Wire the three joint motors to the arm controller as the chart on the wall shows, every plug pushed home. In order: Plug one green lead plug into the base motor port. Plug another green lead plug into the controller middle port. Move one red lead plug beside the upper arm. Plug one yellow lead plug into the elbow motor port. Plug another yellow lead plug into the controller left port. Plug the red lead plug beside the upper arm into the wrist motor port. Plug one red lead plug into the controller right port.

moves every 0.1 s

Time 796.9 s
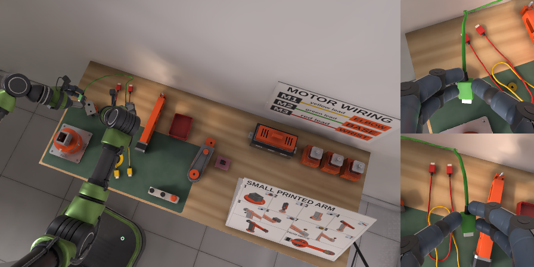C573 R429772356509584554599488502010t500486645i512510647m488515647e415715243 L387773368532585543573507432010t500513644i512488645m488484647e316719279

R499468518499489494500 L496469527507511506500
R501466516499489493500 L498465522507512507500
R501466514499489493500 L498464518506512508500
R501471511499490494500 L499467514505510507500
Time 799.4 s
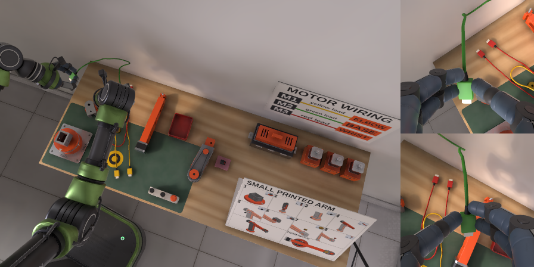C573 R429756364508584554595477520010t500486645i512510647m488515647e417710254 L386756379530584545555523420009t500513644i512488645m488484647e321716290

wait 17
Lt500491497i500503499
hold
hold
hold
Lt500491496i500504499m500513495
hold
hold
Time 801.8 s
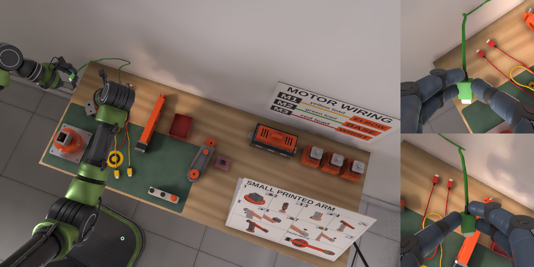C573 R429756364508584554595477520010t500486645i512510647m488515647e417710254 L386756379530584545555523420009t500512644i512489645m488484648e321716290

hold
hold
hold
hold
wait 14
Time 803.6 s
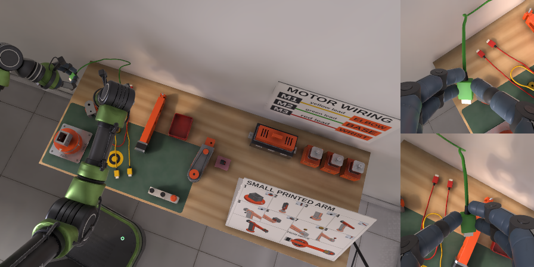C573 R429756364508584554595477520010t500486645i512510647m488515647e417710254 L386756379530584545555523420009t500512644i512489645m488484648e321716290

R500497495503494494500 L498497496505505502500
R501494491506489487500 L497495493511510505500
R503492486509483479500 L495492489517517508500
R504490483510479475500 L494490487520521510500
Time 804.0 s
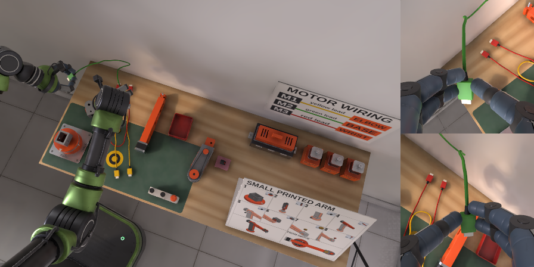C573 R430754361514577562586460531010t500486645i512510647m488515647e415713250 L385754377531579552542538418009t500512644i512489645m488484648e320717287

R505490481510476472500 L493490485522524512500
R505490481508474471500 L494490485522525513500
R506491481507473471500 L494491486521526513500
R507492481505473471500 L493492486520527514500
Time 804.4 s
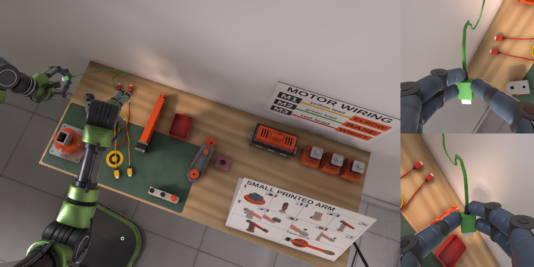C573 R432751356516566573559434546010t500486645i512510647m488515647e412717240 L383751373536571560513560421009t500512644i512489645m488484648e317719280

R507493481504473471500 L492492486519527515500
R507494480502473471500 L492493485518527516500
R507494480500472471500 L492494484517527516500
R507496479498472471500 L492495484517527517500
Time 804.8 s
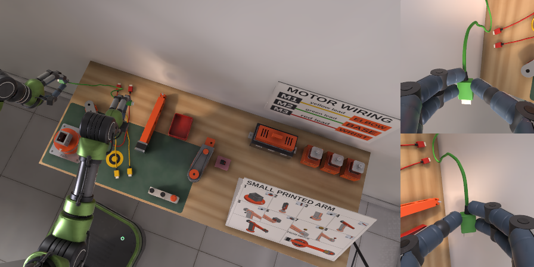C573 R435748349511557581509418556010t500486645i512509646m488515647e410719232 L380749367545565562472576441009t500512644i512489645m488484648e314720274

R507496480496473471500 L491496484516527518500
R507497480495473471500 L492497484515527519500
R507497480493473471500 L492497484513527520500
R507498480491474471500 L492497484512526521500
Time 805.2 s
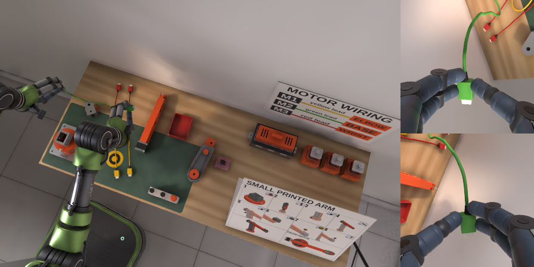C573 R438747342504559580462426556009t500486645i512509646m488515647e408720226 L378748362550565557439573469008t500512644i512489645m488484648e312721268

R507498479488475471500 L492497484512526521500
R507497480487476471500 L492498483511526522500
R507497480485476472500 L492498483510525524500
R507497480483477472500 L492497483509524525500
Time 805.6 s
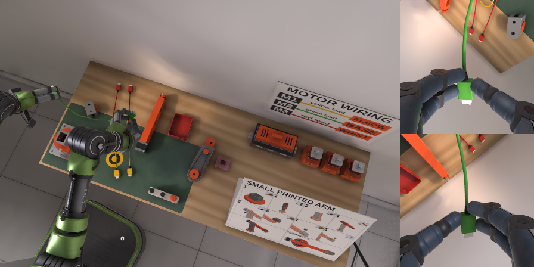C573 R440747335503570571425455548009t500486645i512509646m488515647e407721222 L375747356547573550416554501008t500512644i512489645m488484648e309721265

R507497481481478472500 L492496483508524526500
R506497481481480473500 L492497483507523526500
R505497483482484476500 L493498485506519524500
R504498486485487480500 L494498487504515520500
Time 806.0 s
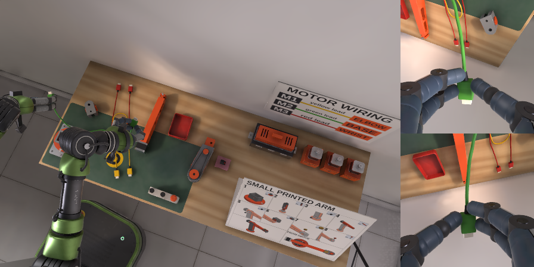C573 R443746329513582556406491534009t500486645i512508646m488515647e406721221 L372747350536582545407526527008t500512644i512489645m488484648e309722264

R502498491490492488500 L496498492503509512500
hold
hold
R500500499500500499500 L500499499500500500500
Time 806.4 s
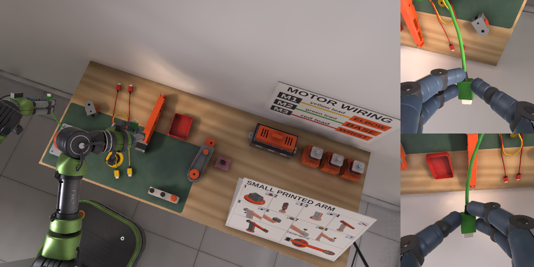C573 R444746327516584552404501529009t500486645i512508646m488515647e406721221 L372746349532584544407518533008t500512644i512489645m488484648e308722263

hold
hold
R499499499
B502497500
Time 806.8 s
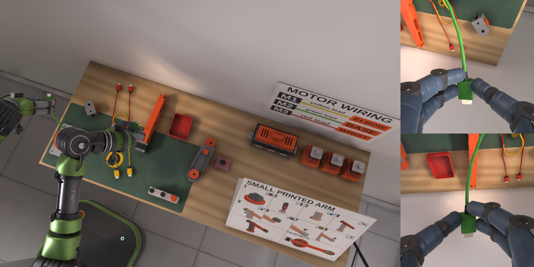C573 R444746327517584552404501529009t500486645i512508646m488515647e406721220 L372746349532584544407518533008t500512644i512489645m488484648e309722263

B504492500
L501500499 B507486499
B510480499
B514474499
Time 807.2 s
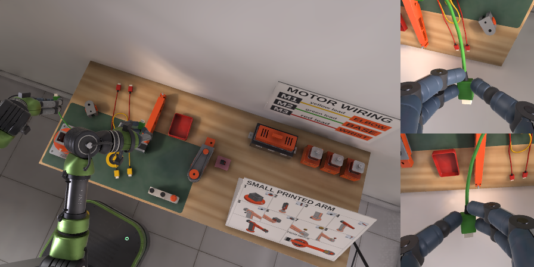C573 R451746327517584552404502529009t500486645i512508646m488515647e412721221 L379746349533584544408519533008t500512644i512489645m488484648e315722264

B517469499
B519464498
B521459498
B524454498
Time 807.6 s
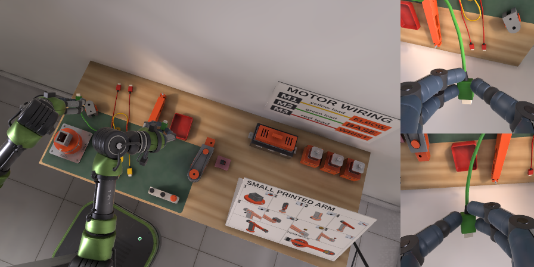C573 R470746327517584551405502530009t500486645i512508646m488515647e429721221 L398746349533584544408518534008t500512644i512489645m488484648e332722264

B526450498
B528447498
B529444498
B531441497
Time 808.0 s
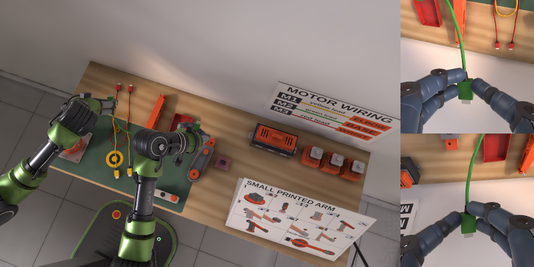C573 R497746326518584551405501530009t500486645i512508646m488515647e455721220 L426746349533584544408518534008t500512644i512489645m488484648e358722264

B532438497
B533436497
B534435497
B535435497
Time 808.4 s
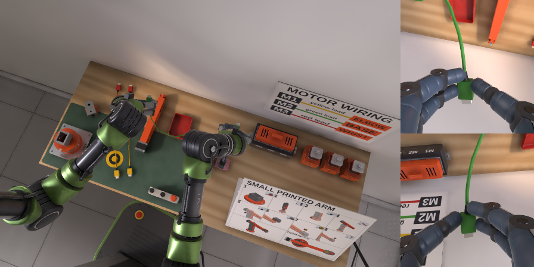C573 R529746325518584551405501531009t500486645i512508646m488515647e485721220 L458746349533584543408518535008t500512644i512489645m488484648e389722264

B535434497
B534434497
B533436497
B533437498
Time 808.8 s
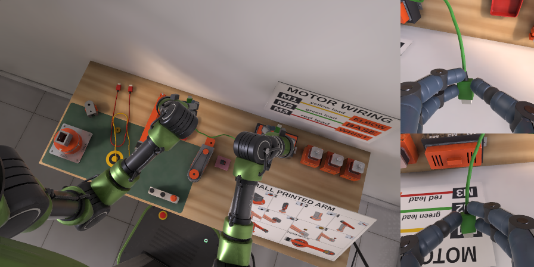C573 R562746324518584551405501532009t500486645i512508646m488515647e517721219 L491746348533584543408518536008t500512644i512489645m488484648e421722265

B532439498
B531441497
B529444497
B527448498
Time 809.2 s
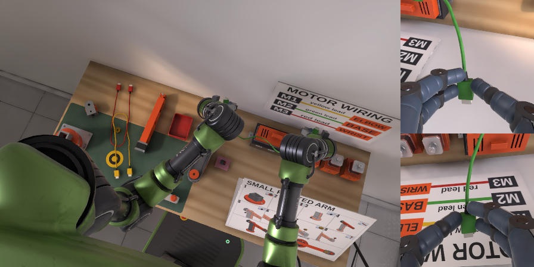C573 R591746323519584551406501533009t500486645i512508646m488515647e546721218 L520746347534584543409518537008t500512644i512489645m488484648e450722264

B525452498
B523456498
B521460498
B519465499
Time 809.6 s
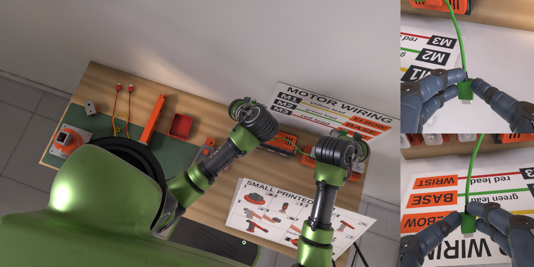C573 R612746322519584551406501533009t500486645i512508646m488515647e567721217 L541746346534584543409518537008t500512644i512489645m488484648e472722264

B516470499
B512476499
B509482499
B507488499
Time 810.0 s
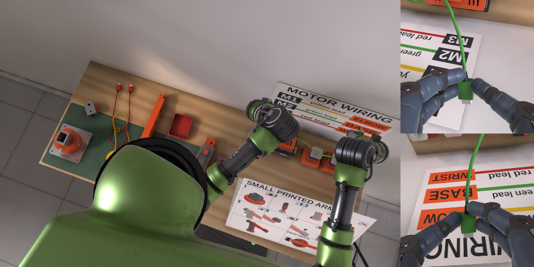C573 R624746321519584551406501534009t500486645i512508646m488515647e580721216 L553746346534584543409518537008t500512644i512489645m488484648e484722264

B504493500
hold
hold
hold
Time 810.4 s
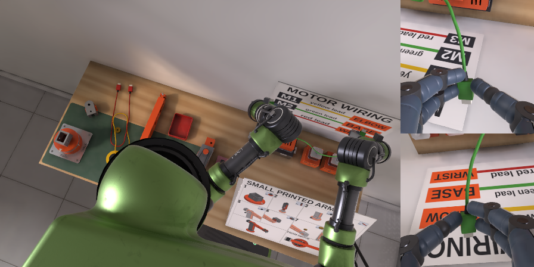C573 R624746321519584551406501534009t500486645i512508646m488515647e582721216 L553746346534584543409518537008t500512644i512489645m488484648e486722264

hold
hold
hold
hold
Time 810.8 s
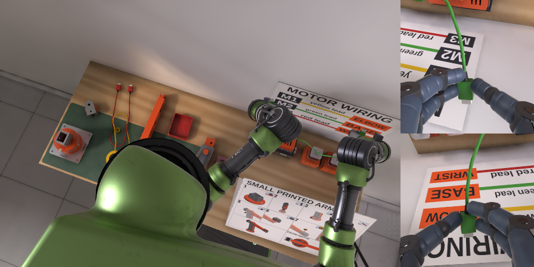C573 R624746321519584551406501534009t500486645i512508646m488515647e582721217 L554746346534584542409518537008t500512644i512489645m488484648e486722264

R494501496 L502505485497502501500
R488504492 L506513470493504503500
R481507488501499501500 L510523454489506505500
R477509486 L512531446486508506500
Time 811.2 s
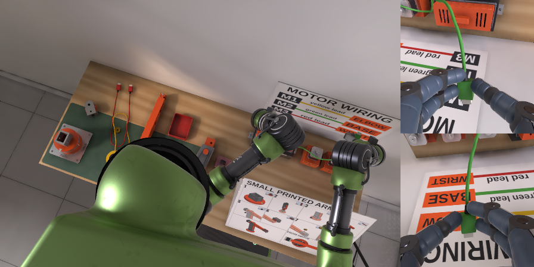C573 R620748319519584551406501533009t500486645i512508646m488515647e581721214 L556752336533588533410518540008t500512644i512489645m488484648e485722263

R475511485501499502500 L512543446484508506500
R476514486 L511553453483508507500
R478518487 L508563465483507507500
R480521489500499502500 L506568475483507507500
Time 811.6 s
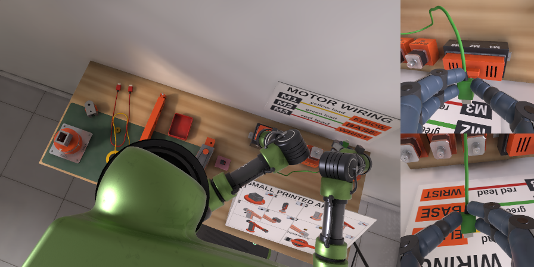C573 R612753314517584552405499533009t500486645i512508646m488515647e580722207 L560771320527595512413519545008t500512644i512489645m488484648e485722262

R483525491 L504572481483506507500
R487527492501499502500 L504572484483505507500
R490529493 L503570487485504506500
R491529494501499502500 L504566492488503505500
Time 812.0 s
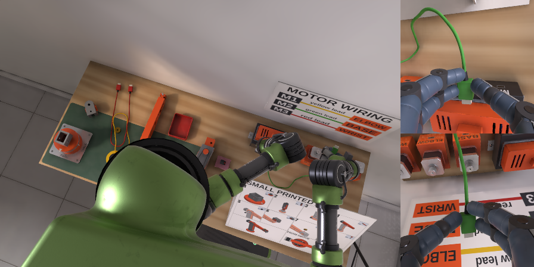C573 R608763311515584553405497532009t500486645i512508646m488515647e580721202 L562797314520598491414522546008t500512644i512489645m488484648e492721267

R491530494 L503559499493502503500
R492529495 L503550505
R493525496500499501500 L502533508
R494520496 L503515509
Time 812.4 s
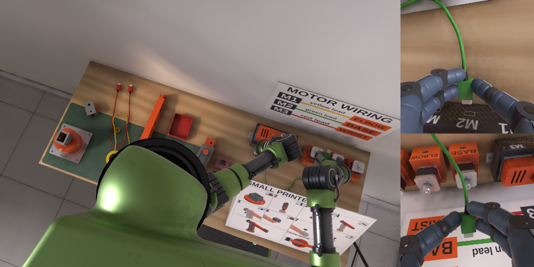C573 R605773310513584553405496531009t500486645i512508646m488515647e580721200 L563813316518597487414522546008t500512644i512489645m488484648e501719273

R495512497 L502503506
hold
R499501499
hold
hold
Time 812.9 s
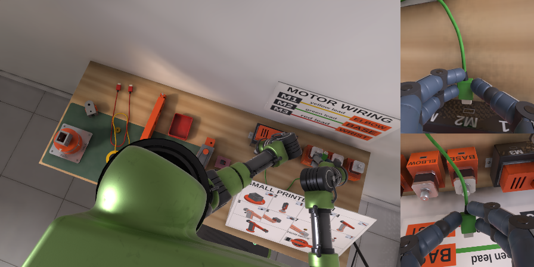C573 R604776309513584553405495530009t500486645i512508646m488515647e580721199 L564814317518598487414522546008t500512644i512489645m488484648e503719274

hold
hold
R499499499
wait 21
L499500502
L500500505499500500500t500489495i500505498m500515494
L500500507t500488495m500516494
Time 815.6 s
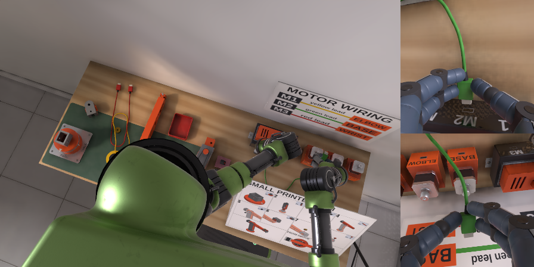C573 R604776309513584553405495530009t500486645i512508646m488515647e580721199 L563814318518597487414522546008t500512644i512489645m488484648e503719274

L501499507
L501499506
L502499506
L502499505
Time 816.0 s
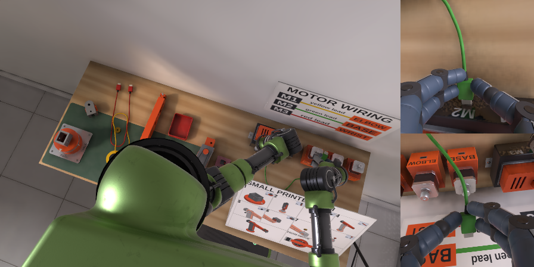C573 R604776309513584553405495530009t500486645i512508646m488515647e580721199 L564814320518597486414522546008t500512644i512490644m488484648e505718276

L502499505
hold
hold
hold
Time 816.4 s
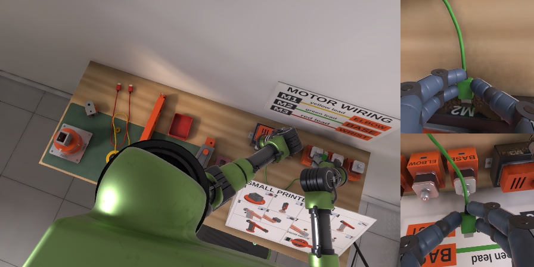C573 R604776309513584553405495530009t500486645i512508646m488515647e580721199 L564814321518597486414522546008t500512644i512490644m488484648e506718277

hold
hold
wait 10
L502499505
L503498508t500486493i500507497m500519492
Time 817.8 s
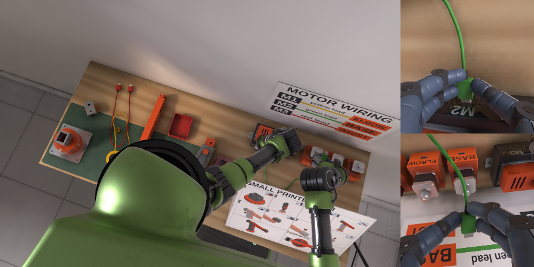C573 R604776309513584553405495530009t500486645i512508646m488515647e580721199 L564814321517597486414522546007t500512644i512490644m488484648e506718277

L504498510t500485493
L504497511i500508497
L505497512m500520492
L506496513
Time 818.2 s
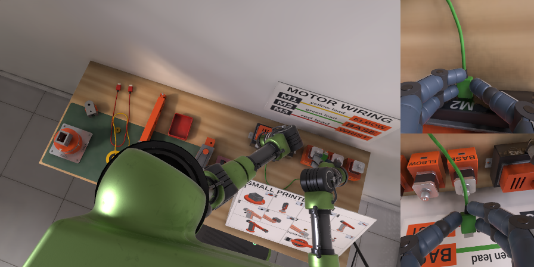C573 R604775309513584553405495530009t500486645i512508646m488515647e580721199 L565814323517597485414522546007t500511643i512490644m488483648e507717278

L505497510
hold
hold
hold
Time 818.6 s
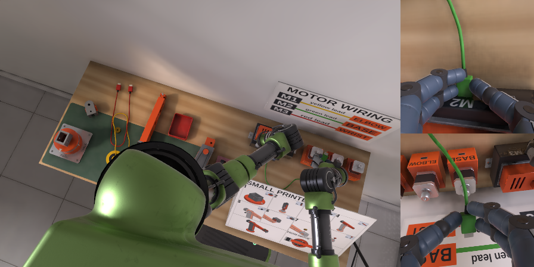C573 R604775309513584553405495530009t500486645i512508646m488515647e580721199 L565813323517597485414522546007t500511643i512489644m488483648e508717279

L503498506
L502499503
L501499500
L500499498
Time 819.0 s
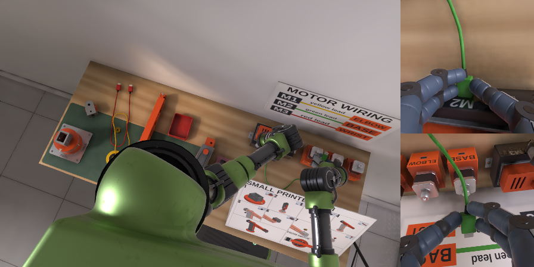C573 R604776309513584553405495530009t500486645i512508646m488515647e580721199 L565813323518597485414522546007t500511643i512490644m488483648e507717278

L500499498
hold
hold
hold
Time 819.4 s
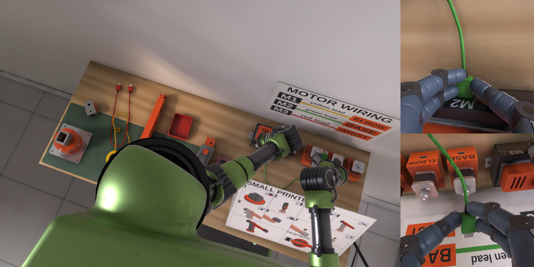C573 R604776310513584553405495530009t500486645i512508646m488515647e580721199 L565813323518597486414522546007t500511643i512490644m488484648e506718278

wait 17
Li500507497
Lt500491496i500503499m500514494
Lt500503500i500494501m500503497
Lt500511502i500489503m500495499
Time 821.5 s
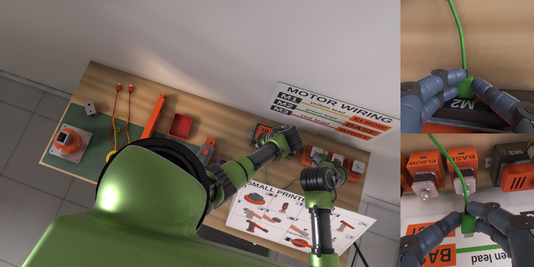C573 R604776309513584553405495530009t500486645i512508646m488515647e580721199 L565813323518597486414522546010t500513644i512488644m488483647e506717278

Lt500512502i500487503m500494499
Lt500510502m500494500
Li500496500m500497499
Lt500502500i500499500m500499500
hold
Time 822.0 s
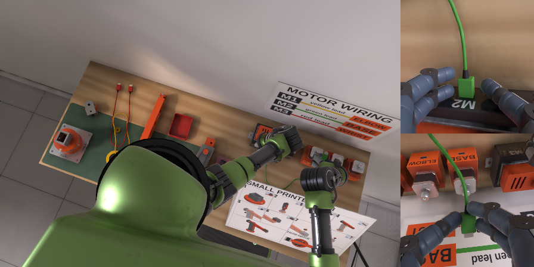C573 R604776309513584553405495530009t500486645i512508646m488515647e580721199 L565813323518597486414522546029t500524646i512478647m488477647e506718277

hold
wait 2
R500501501499500501500 Lt500499500
R504508509494500503500 L499494498
R507517515486499506500 L499488497
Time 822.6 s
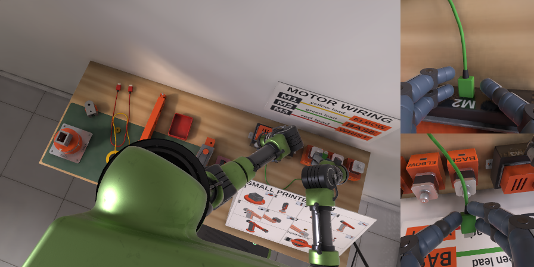C573 R605777311511586549405495531009t500486645i512508646m488515647e580721201 L565812322518597486414522546029t500523645i512478647m488477647e506718277

R503531507478497510500 L498480495
R497541490472496514500 L497476495
R491547473470495518500 L497473494
R489548466471495519500 L497471493500500499500
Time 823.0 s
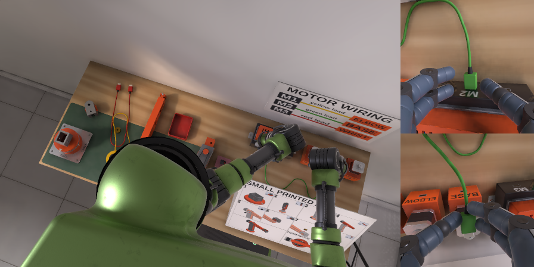C573 R604792307494598519405488529009t500486645i512508646m488515647e581721215 L564804321518597486414522546028t500523645i512478647m488477647e502719274

R491547471477495516500 L497469491499497494500
R494547482485496512500 L496468489497493487500
R498544495492498507500 L493469485496490481500
R501538504 L491472480495489478500
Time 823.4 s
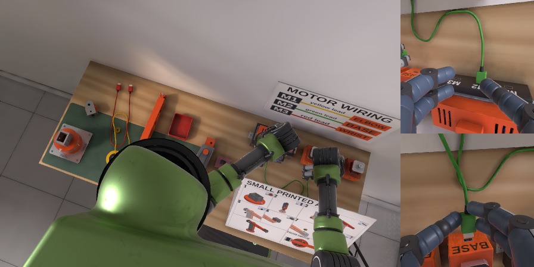C573 R602809301480598500406481527009t500486645i512508646m488515647e583720225 L563793317534593486415537538028t500523645i512478647m488478647e492721268

R502524508 L491479477496490479500
R503511507 L492487478497492483500
R502503505 L495493485498495489500
L498497492
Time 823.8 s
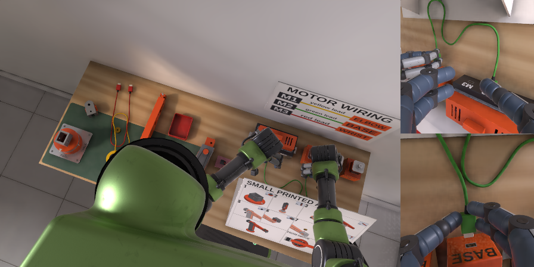C573 R603814303480598499406481528009t500486645i512508646m488515647e584718232 L561788310552584487421554529028t500523645i512478647m488478647e480721259

hold
hold
hold
R499498501t500512495i500490496m500488495
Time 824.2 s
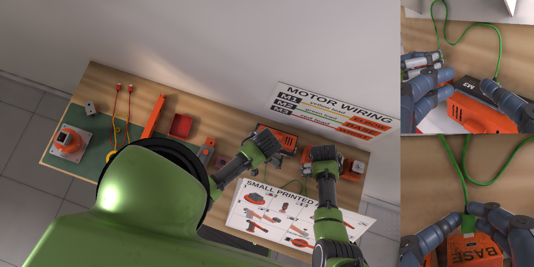C573 R603814304480598499406481528009t500486645i512508646m488515647e584718232 L562788310553584487421554528028t500523645i512478647m488478647e479721258

R499498504500500501500t500513494i500489495m500487495
R500498506t500514494
R502499507
R502499507
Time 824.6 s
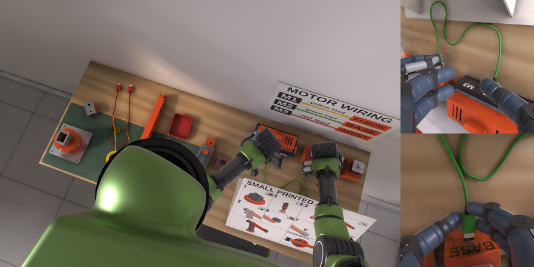C573 R603813306479598499406480527008t500486644i512508646m488515647e585718234 L561788310553584487421554529028t500523645i512478647m488478647e479721258

R502499506
R502499505
R502499505
hold
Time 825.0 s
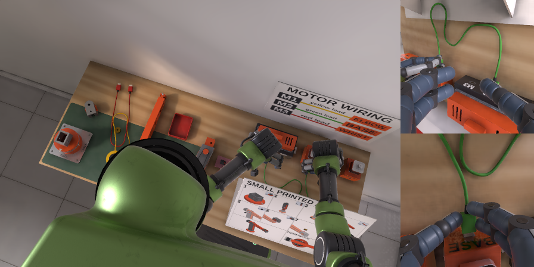C573 R604813307479598499406480528008t500486644i512508646m488515647e585717236 L561788310553584487421554529028t500523645i512478647m488478647e479721258

hold
hold
hold
R502499505t500516492i500487494m500485493
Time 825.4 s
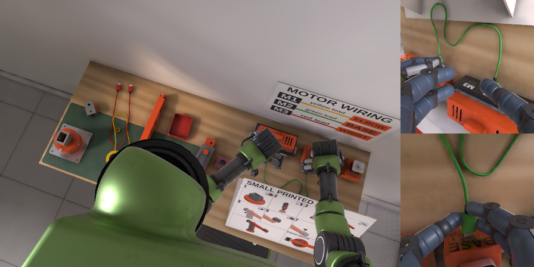C573 R604813307479598499406480528008t500486644i512508646m488515647e585717237 L561788310553584487421554529028t500523645i512478647m488478647e479721258

R503498508t500517492i500486494m500484493
R504498510
R504497512
R504497513
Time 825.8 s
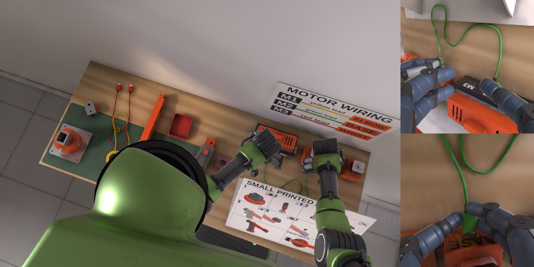C573 R604814308478598498406480528008t500487644i512507646m488516647e586716239 L561788310553584487421554529028t500523645i512478647m488478647e479721258

R505497514
R504498512
hold
hold
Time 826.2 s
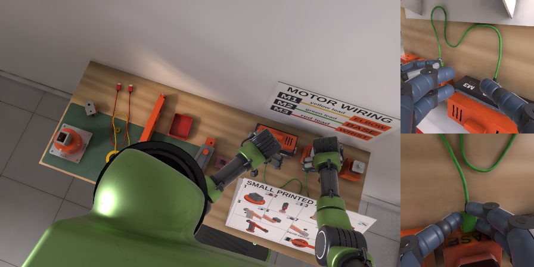C573 R604814309478598497406480527008t500487644i512507646m488516647e586715241 L561788309553584487421554529028t500523645i512478647m488478647e479721258

hold
R503498508
R502498505
R500498502
R500498500
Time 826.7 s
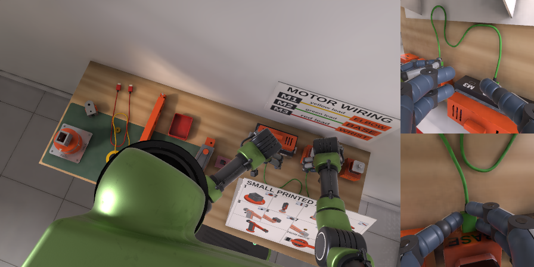C573 R604814309478598498406480527008t500487644i512507646m488516647e586716240 L561788310553584487421554529028t500523645i512478647m488478647e479721258

R500498500
hold
hold
hold
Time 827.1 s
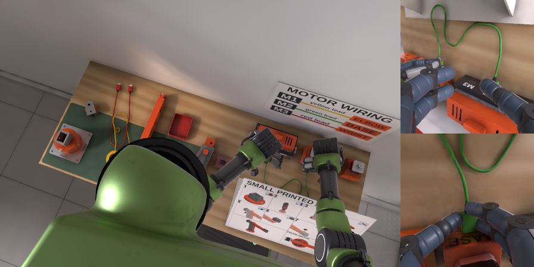C573 R604813309479598499406480527007t500487644i512507646m488516647e586716238 L561788310553584487421554529028t500523645i512478647m488478647e479721258

Rt500514494i500490495m500485494
Rt500505498i500500499m500494497
Rt500494501i500511501m500503499
Rt500490501i500515501m500506499
Rt500490501i500515501m500506499
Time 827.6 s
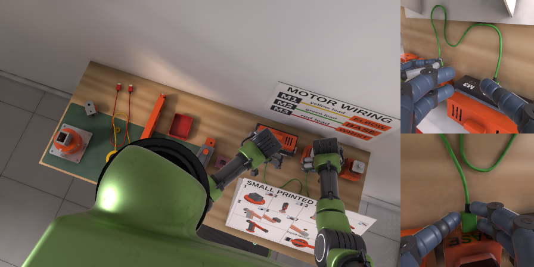C573 R605813309479598499406480527017t500482645i512514646m488518646e586716238 L562788310553584487421554529028t500523645i512478647m488478647e479721258

Ri500511501m500505500
Rt500498500i500504500m500505500
Ri500499500
Ri500498500
